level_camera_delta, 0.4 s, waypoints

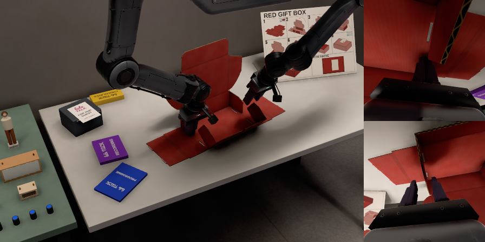R 249 946 1440, -28 89 37, -81 -1 -58, 38. L 20 1028 1350, -12 98 17, -81 0 -58, 7. Base. Camera 1045, -1 59 81, 100 1 0

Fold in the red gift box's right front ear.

R510570487504500502498 L499508500500500500499
